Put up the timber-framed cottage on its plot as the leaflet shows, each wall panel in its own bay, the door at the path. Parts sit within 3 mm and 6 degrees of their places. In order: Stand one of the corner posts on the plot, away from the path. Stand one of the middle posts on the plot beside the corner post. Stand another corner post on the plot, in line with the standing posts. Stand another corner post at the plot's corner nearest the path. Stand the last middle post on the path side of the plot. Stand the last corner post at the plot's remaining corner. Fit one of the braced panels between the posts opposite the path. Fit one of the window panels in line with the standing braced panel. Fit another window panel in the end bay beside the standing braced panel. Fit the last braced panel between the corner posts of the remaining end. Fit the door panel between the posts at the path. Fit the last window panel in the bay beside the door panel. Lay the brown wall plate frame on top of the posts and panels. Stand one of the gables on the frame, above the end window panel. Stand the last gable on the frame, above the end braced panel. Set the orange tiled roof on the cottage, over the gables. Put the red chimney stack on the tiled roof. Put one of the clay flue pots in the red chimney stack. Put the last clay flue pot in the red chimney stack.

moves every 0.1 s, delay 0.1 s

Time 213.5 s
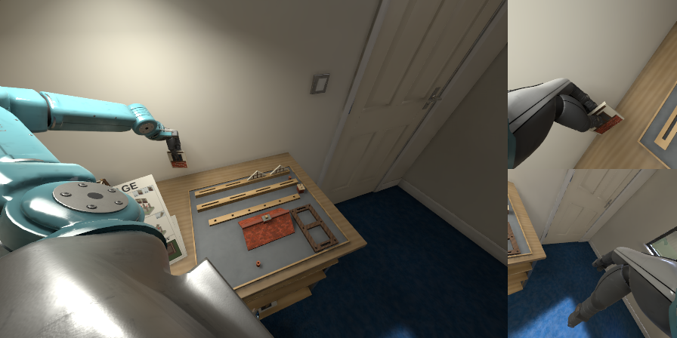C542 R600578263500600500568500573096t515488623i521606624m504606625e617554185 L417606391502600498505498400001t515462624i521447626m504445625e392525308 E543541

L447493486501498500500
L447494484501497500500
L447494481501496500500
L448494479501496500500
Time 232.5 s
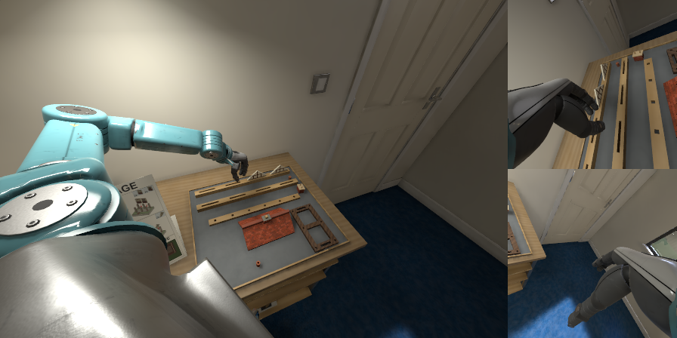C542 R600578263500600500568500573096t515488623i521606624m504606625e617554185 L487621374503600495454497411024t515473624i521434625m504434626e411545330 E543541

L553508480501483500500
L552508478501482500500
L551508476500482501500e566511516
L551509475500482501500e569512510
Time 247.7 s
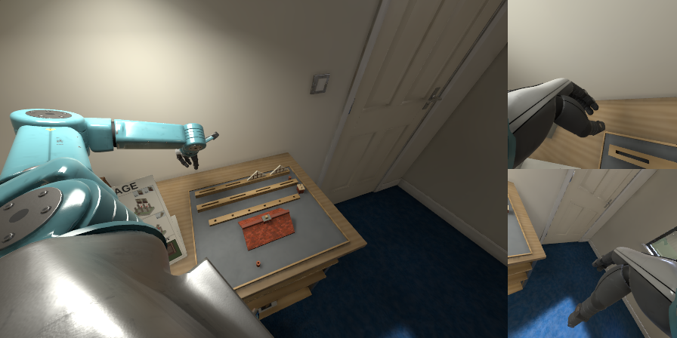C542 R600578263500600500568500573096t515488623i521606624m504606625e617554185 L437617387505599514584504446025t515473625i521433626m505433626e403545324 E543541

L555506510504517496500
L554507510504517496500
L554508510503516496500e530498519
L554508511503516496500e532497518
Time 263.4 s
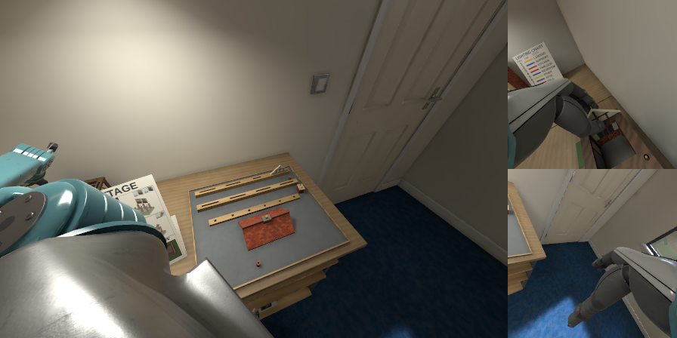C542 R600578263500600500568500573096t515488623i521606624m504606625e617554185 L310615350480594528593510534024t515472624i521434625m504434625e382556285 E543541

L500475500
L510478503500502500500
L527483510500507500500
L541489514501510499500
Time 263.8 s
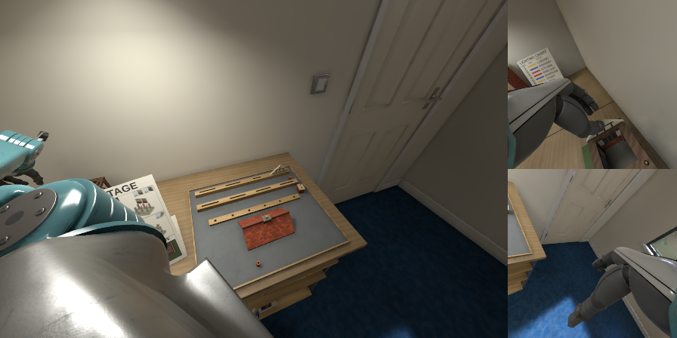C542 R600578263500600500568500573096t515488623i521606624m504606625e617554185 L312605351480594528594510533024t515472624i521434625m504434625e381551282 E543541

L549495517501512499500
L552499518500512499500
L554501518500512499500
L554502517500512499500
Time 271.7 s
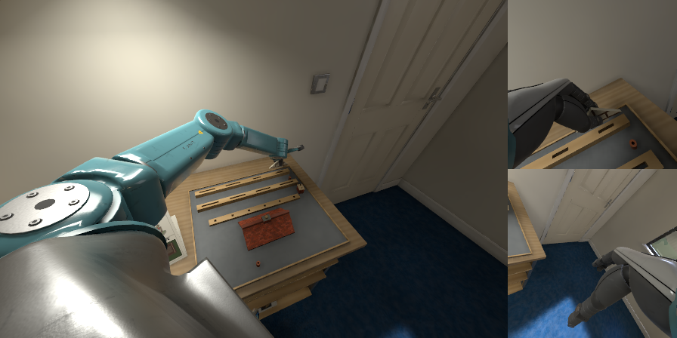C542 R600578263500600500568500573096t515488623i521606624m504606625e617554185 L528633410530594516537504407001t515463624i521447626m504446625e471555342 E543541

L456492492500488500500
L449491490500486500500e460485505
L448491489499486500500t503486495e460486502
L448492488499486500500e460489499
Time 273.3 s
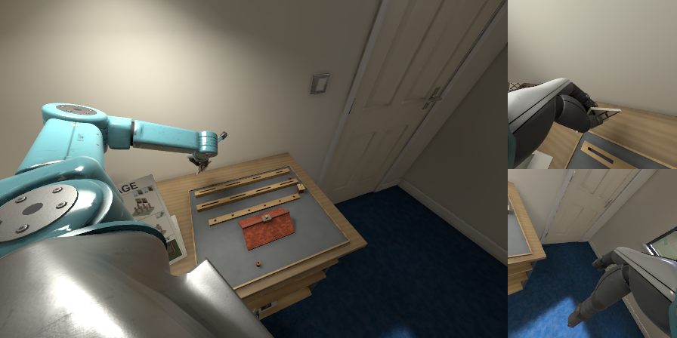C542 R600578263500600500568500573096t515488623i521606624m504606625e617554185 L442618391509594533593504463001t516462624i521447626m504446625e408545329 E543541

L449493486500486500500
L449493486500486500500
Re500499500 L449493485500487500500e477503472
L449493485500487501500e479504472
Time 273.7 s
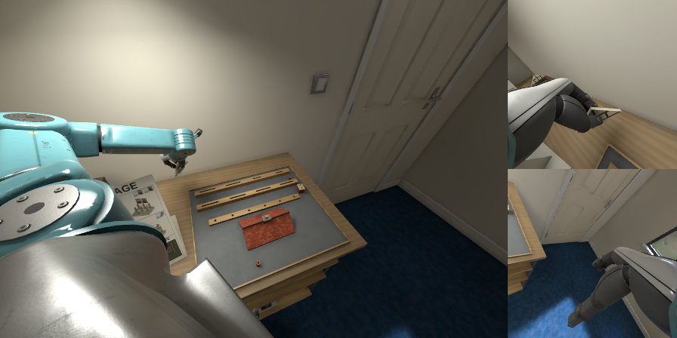C542 R600578263500600500568500573096t515488623i521606624m504606625e617554185 L419615384503594535598504483001t516462624i521447626m504446625e397544318 E543541

L449493485500487501500e482503473
L449493486500487500500e484501474
L449494486500487500500e486502474
L449494485500487500500
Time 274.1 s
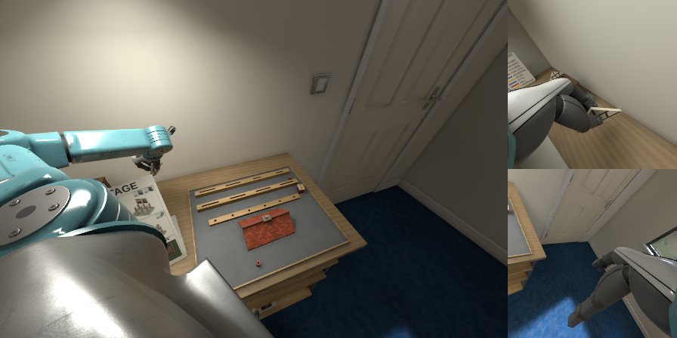C542 R600578263500600500568500573096t515488623i521606624m504606625e617554185 L397612378496594535600504502001t516462624i521447626m504446625e388546305 E543541

L449494485500487500500
L449494485500488501500
L449495485500488501500
L449496485500488501500
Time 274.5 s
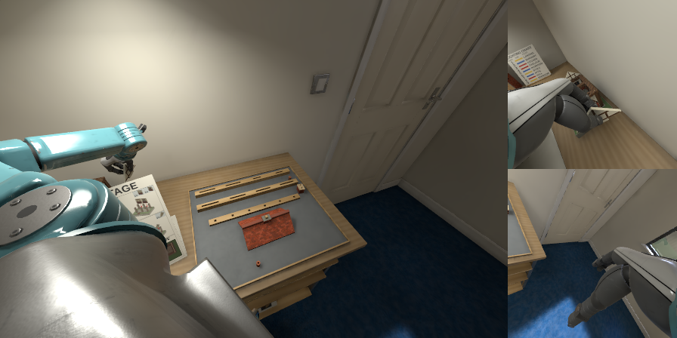C542 R600578263500600500568500573096t515488623i521606624m504606625e617554185 L375610372489594533598504520001t516462624i521447626m504446625e384545296 E543541

L449497486500489500500e496502488
L450499486500489500500e497503490
L455503487500490500500e498504493
Re500501500 L470510491500494501500e500503499
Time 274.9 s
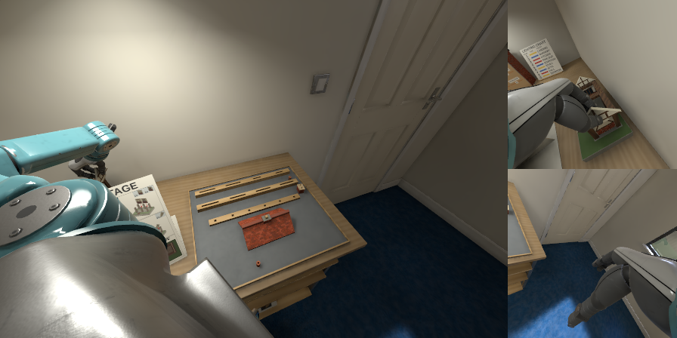C542 R600578263500600500568500573096t515488623i521606624m504606625e617554185 L353609366484594531593504536001t516462624i521447626m504446625e382546290 E543541

L487514496
L498510499
hold
L500500500
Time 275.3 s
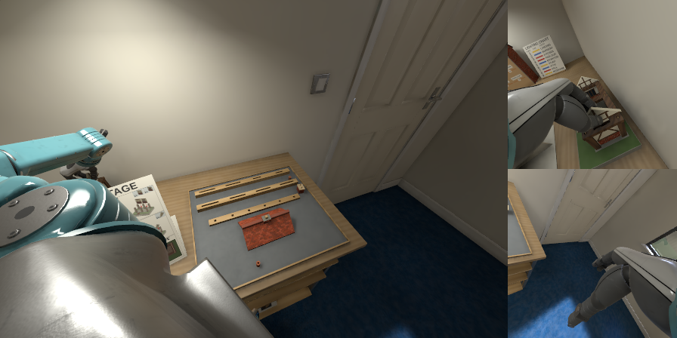C542 R600578263500600500568500573096t515488623i521606624m504606625e617554185 L347613364483594530592504539001t516462624i521447626m504446625e382547290 E543541

hold
hold
hold
L500502500500500501500
L500505500500500502500
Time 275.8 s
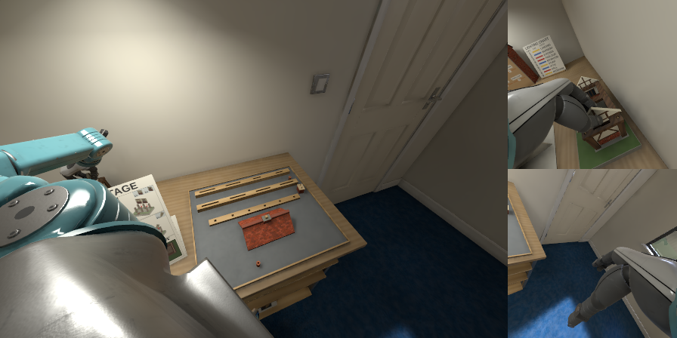C542 R600578263500600500568500573096t515488623i521606624m504606625e617554185 L347613364483594530592505539001t516462624i521447626m504446625e382547290 E543541

L501507501
L500508501
L500509500
L500508499
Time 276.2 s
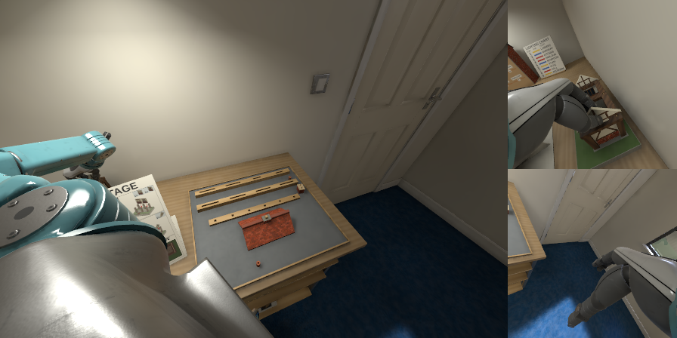C542 R600578263500600500568500573096t515488623i521606624m504606625e617554185 L347616364481593530592506539001t516462624i521447626m504446625e382547291 E543541

L500505500
hold
hold
hold
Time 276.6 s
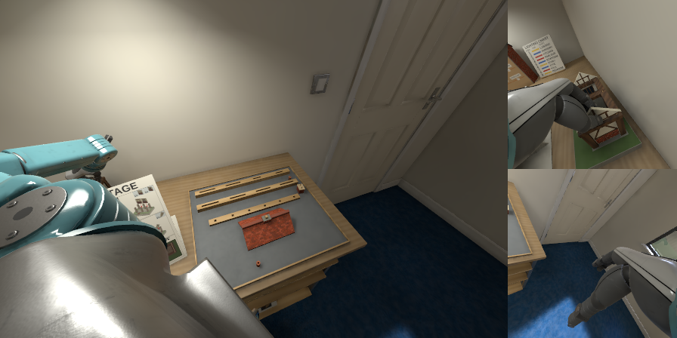C542 R600578263500600500568500573096t515488623i521606624m504606625e617554185 L347618364481593530592506539001t516462624i521447626m504446625e383548292 E543541

hold
Lt502493498i499505498m500502499
Lt501500500i500501500m500501500
Lt500501500i500499500m500499500
Lt500502500i500498500m500498500
Lt500502500i500498500m500497500
Lt500502500i500497500m500497500
Lt500508500i500490500m500492500
Lt500513500i500485499m500487500
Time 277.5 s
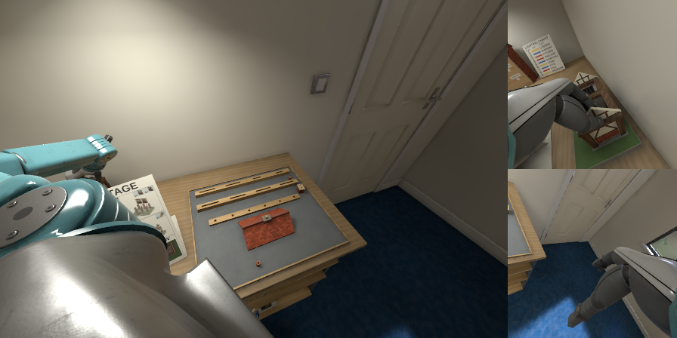C542 R600578263500600500568500573096t515488623i521606624m504606625e617554185 L347618364481593530592506539007t516466624i521444626m504443625e383548292 E543541

Lt500515500i500483499m500485500
Lt499510500m500489500
Li500494500
hold
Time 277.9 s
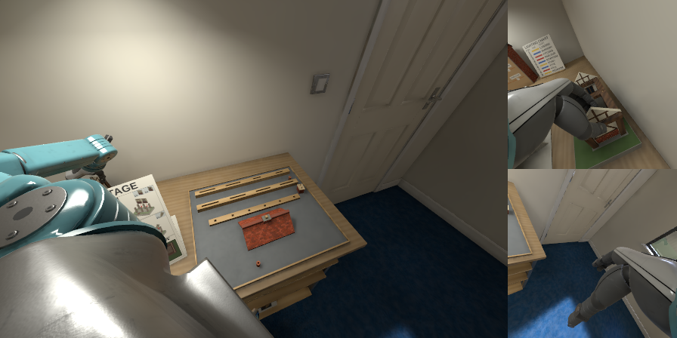C542 R600578263500600500568500573096t515488623i521606624m504606625e617554185 L347618364481593530592506539037t516480625i521427625m504428625e383548292 E543541

hold
hold
L500497500
L500492500
L500485500
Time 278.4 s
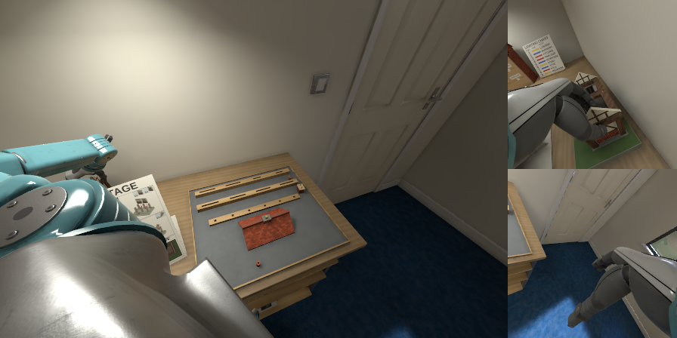C542 R600578263500600500568500573096t515488623i521606624m504606625e617554185 L348618364481593530592506539041t515481625i521425625m504426625e383548292 E543541

L500479500
L500476500
L500476499
L510478499499501499500
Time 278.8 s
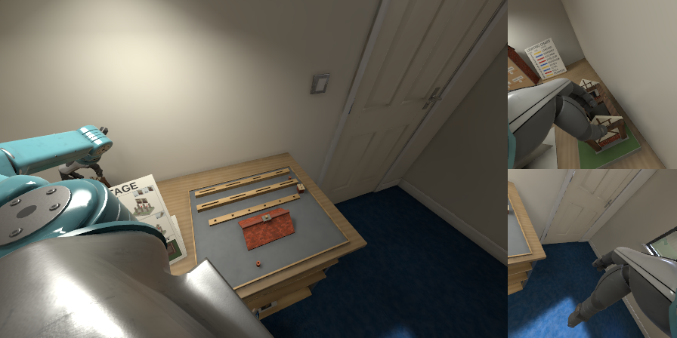C542 R600578263500600500568500573096t515488623i521606624m504606625e617554185 L347609364481593530592506539041t515481625i521425625m504426625e382546290 E543541

L527482498498504497500
L541488498496507496500
L549494499495508495500e500499500
L553498500495509495500e501503504
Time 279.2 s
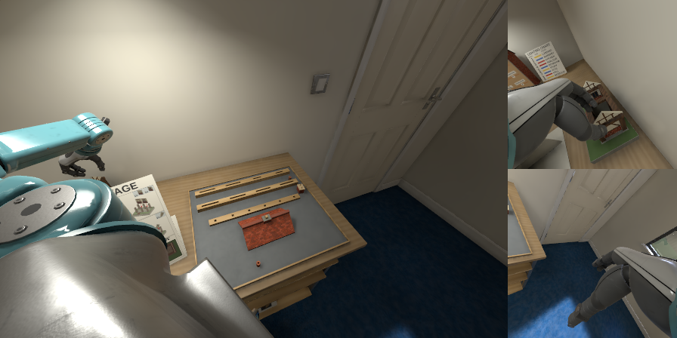C542 R600578263500600500568500573096t515488623i521606624m504606625e617554185 L358602363486595528594504534041t515481625i521425625m504426625e381543287 E543541

L555501502495510495500
L555503503495510495500
L555503503495510496500
L555504504495510496500
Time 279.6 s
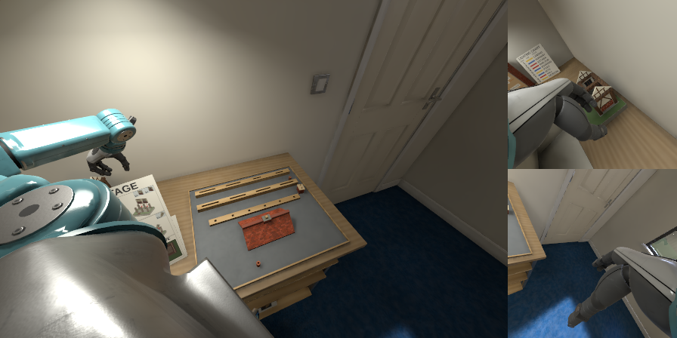C542 R600578263500600500568500573096t515488623i521606624m504606625e617554185 L381602363496597523598500520041t515481625i521425625m504426625e382544291 E543541

L554504504495511497500
L554505504495512497500
L554505504495512498500
L554505503496512498500
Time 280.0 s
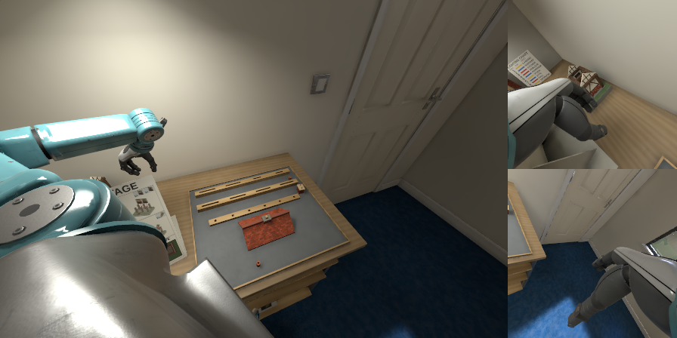C542 R600578263500600500568500573096t515488623i521606624m504606625e617554185 L405603365503599516600496504041t515481625i521425625m504426625e386543301 E543541

L554506503496513498500
L554506502496513499500
L554506501496514500500
L555507499497515500500
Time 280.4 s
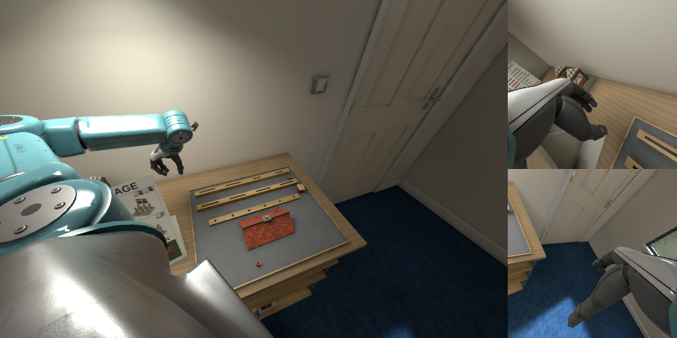C542 R600578263500600500568500573096t515488623i521606624m504606625e617554185 L428606366507599509599495486041t515481625i521425625m504426625e394543314 E543541

L554508498497516500500
L554508496497516500500
L554508494497517500500
L554508491498517501500
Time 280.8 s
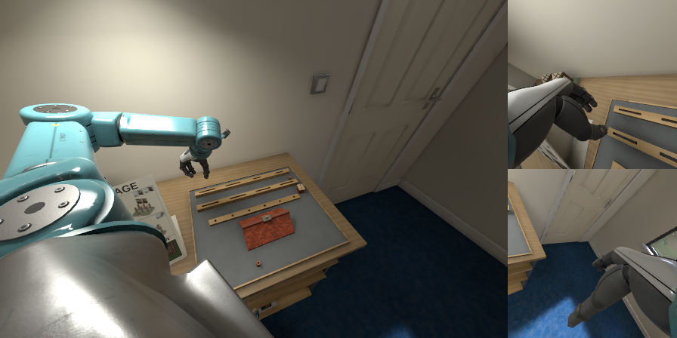C542 R600578263500600500568500573096t515488623i521606624m504606625e617554185 L451609364507600503593494464041t515481625i521425625m504426625e406543327 E543541

L553509488499518501500e539500524
L551510485499519501500
L549509484499519501500
L547510481500519502500
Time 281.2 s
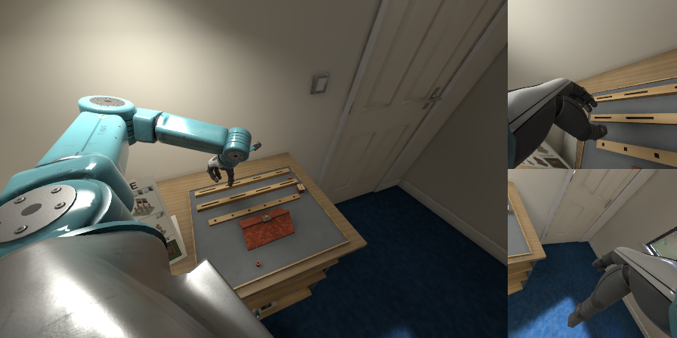C542 R600578263500600500568500573096t515488623i521606624m504606625e617554185 L474613359505600499580495441041t515481625i521425625m504426625e423544338 E543541

L546510479500519502500
L544511476500518501500e540504510
L542512474501518501500
L539514472501519501500
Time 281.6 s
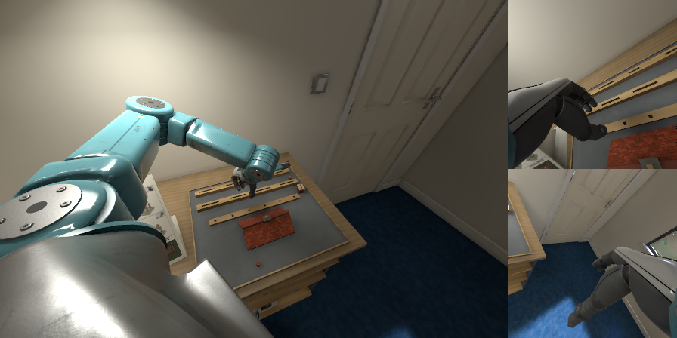C542 R600578263500600500568500573096t515488623i521606624m504606625e617554185 L494617350502600498561497421041t515481625i521425625m504426625e441546343 E543541

L537518471501519501500
L528519476501515500500
L515520486501508500500
L505515495e509506499
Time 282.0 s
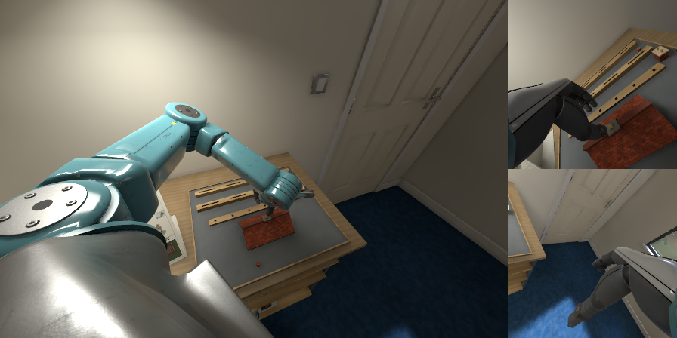C542 R600578263500600500568500573096t515488623i521606624m504606625e617554185 L509625339500600500539500408041t515481625i521425625m504426625e457552344 E543541

L501507499
hold
L500500500
hold
hold
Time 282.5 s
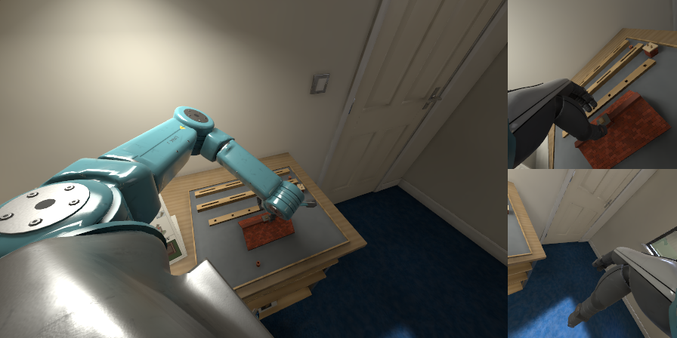C542 R600578263500600500568500573096t515488623i521606624m504606625e617554185 L510628337500600500537500407041t515481625i521425625m504426625e460553344 E543541

L500505500
L500510499
L500515499
L500517500
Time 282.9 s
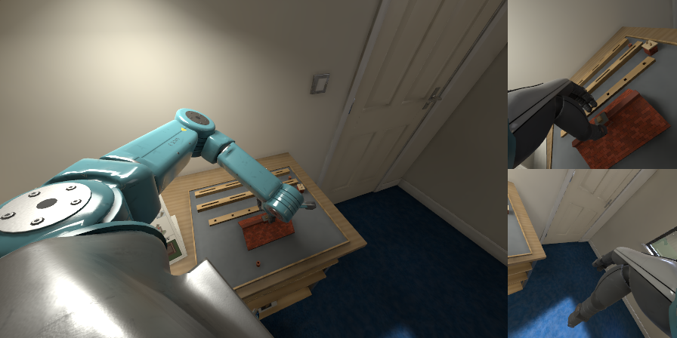C542 R600578263500600500568500573096t515488623i521606624m504606625e617554185 L510631337500600500537500407041t515481625i521425625m504426625e460555343 E543541

L500515500500501499500
L500512500
L500507500500500500500
hold
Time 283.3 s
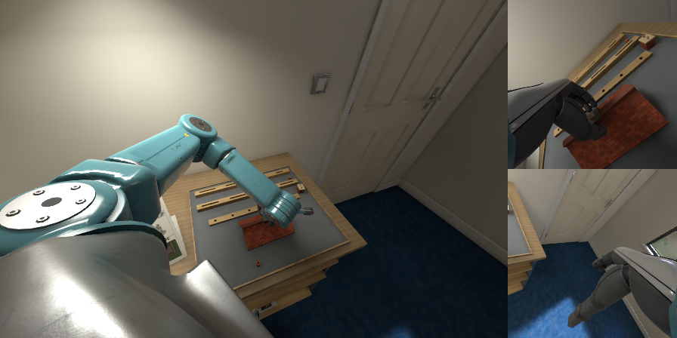C542 R600578263500600500568500573096t515488623i521606624m504606625e617554185 L510637337500600500536500407041t515481625i521425625m504426625e461558343 E543541

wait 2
Lt500494500i500505500m500505500
hold
Lt500494500i500505500m500505500
Lt500495500i500505500m500505500
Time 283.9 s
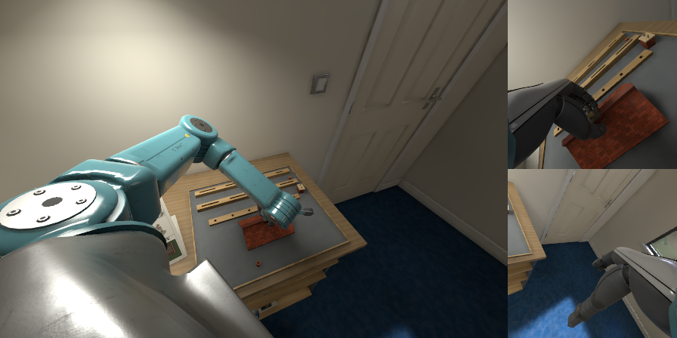C542 R600578263500600500568500573096t515488623i521606624m504606625e617554185 L510637337500600500536500407034t515477625i521429625m504429625e461558342 E543541

Lt500495500i500505500m500505500
Lt500496500i500505500m500505500
Lt500495500i500505500m500505500
Lt500500499i500505500m500505500
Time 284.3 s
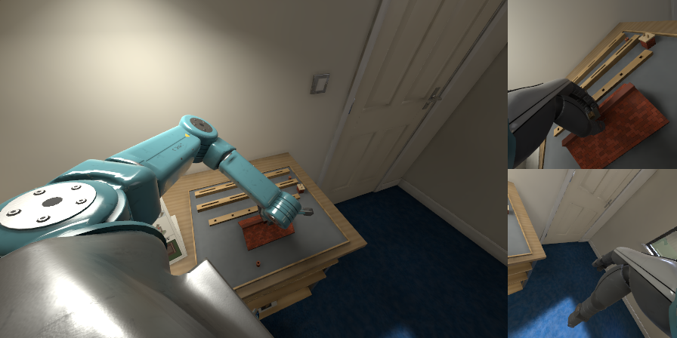C542 R600578263500600500568500573096t515488623i521606624m504606625e617554185 L510637337500600500536500407023t515472625i521434625m504435625e461558342 E543541

Lt500501500i500505500m500505500
Lt500496499i500502499m500501499
Lt501488498i499503499m500501499
Lt502482495i499506497m500502498
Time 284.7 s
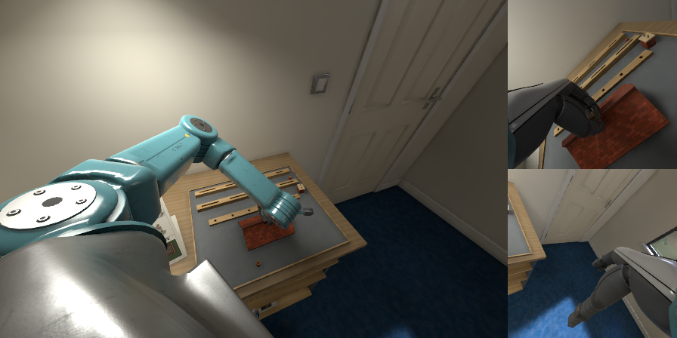C542 R600578263500600500568500573096t515488623i521606624m504606625e617554185 L510637337500600500536500407020t515473625i521439626m504439626e461558342 E543541

L500498500t502482495i499509497m500505498
L500495500i500510497m500507498
L500489500t501485496
L500484500e498490502
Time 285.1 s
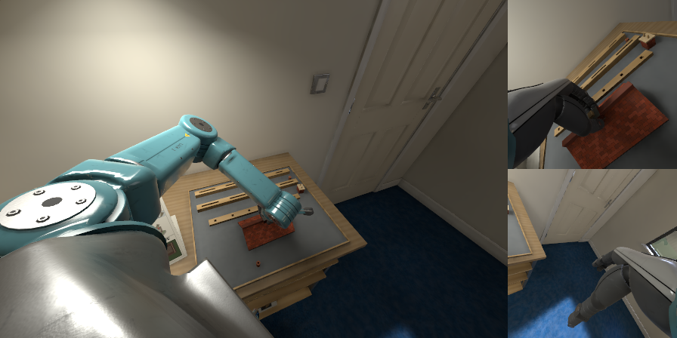C542 R600578263500600500568500573096t515488623i521606624m504606625e617554185 L510637337500600500536500407017t515469624i521437625m504437625e461558343 E543541

L493480506e489486503
L481478516500499500500e473482504
L469479524e458482502
L461482528500499500500e449483498
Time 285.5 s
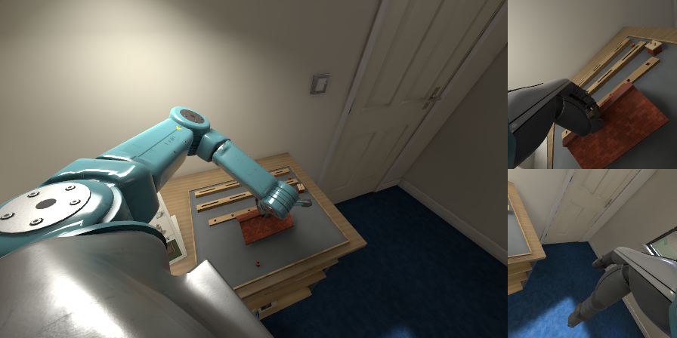C542 R600578263500600500568500573096t515488623i521606624m504606625e617554185 L506629340500600500537500407017t515470624i522438625m504438626e455553344 E543541

L458484529e445485493
L456486528e444487488
L455487527
L453487525500501500500
